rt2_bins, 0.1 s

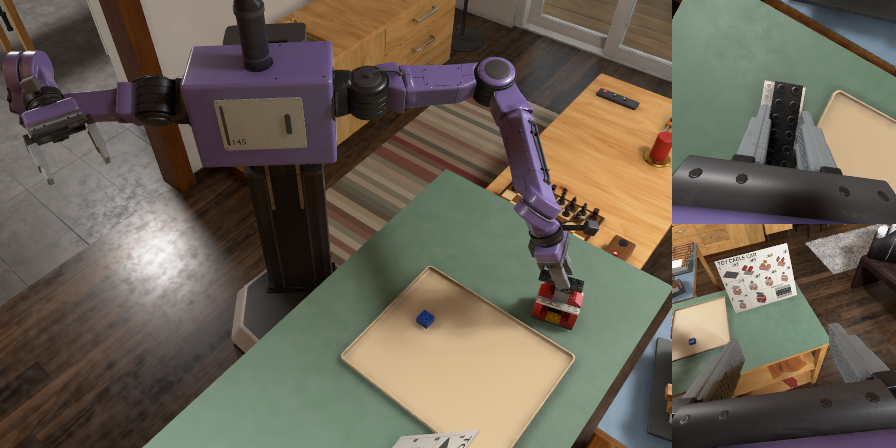R 410 -296 1307, 73 48 -48, 58 -81 7, 94. L 410 673 925, 19 42 -89, 91 -42 0, 31. Camera 1225 213 2033, -67 -4 -74, 0 100 -5

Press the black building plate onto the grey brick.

0 128 128 128 128 128 128 0 129 129 126 129 129 126 211
